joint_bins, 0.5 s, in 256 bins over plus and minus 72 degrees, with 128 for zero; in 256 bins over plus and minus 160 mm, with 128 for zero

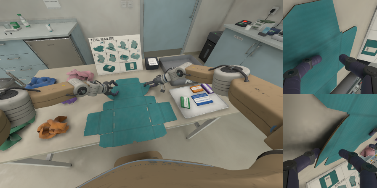R joints 76 23 -102 48 -26 24 27, 599 -150 34, 36 61 -70, -28 79 55, 34, tips 0 -26 146, 0 25 146. L joints 76 17 -106 61 -19 -9 -58, 617 87 31, 58 -42 -69, 77 0 64, 33, tips 0 26 146, 0 -24 146. Torso joints 496. Base. Head -10 50. Camera 97 -14 561, 63 -11 -77, -17 -99 0

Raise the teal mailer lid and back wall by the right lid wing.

121 131 141 149 131 88 149 0 128 142 124 128 108 121 132 138 133 152 121 116 138 68 128 124 127 128 153 126 128 128 128 128 128 128
